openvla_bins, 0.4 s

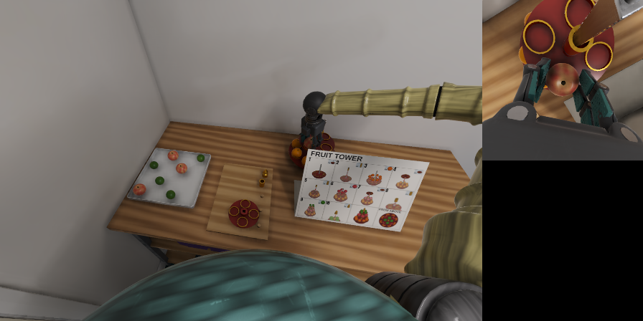R 318 -89 933, 21 51 83, 59 62 -53, 52. Base. Head -13 50. Camera 819, 0 -65 -76

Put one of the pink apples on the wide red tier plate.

128 128 128 128 128 128 153 128 128 128 128 128
